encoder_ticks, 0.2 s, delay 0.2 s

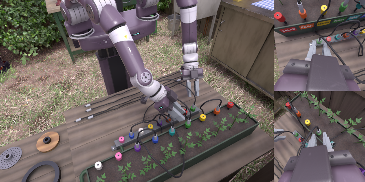R joints -15 45 48 48 -87 -22 57, 618 45 167, 47 51 -72, 78 -62 7, 25. L joints 11 24 74 67 -44 -29 12, 511 201 111, 61 -22 -76, -39 -92 -4, 25. Torso joints 867. Base. Camera 920 -247 706, -66 25 -70, 42 91 -6
1881,2562,2594,2599,1056,1795,2695,25,2173,2326,2895,2807,1553,1720,2179,25,867,0,0,2048

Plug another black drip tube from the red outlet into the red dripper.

1861,2396,2572,2795,933,1923,2697,25,2151,2151,2750,3052,1387,1893,2236,25,867,0,0,2048
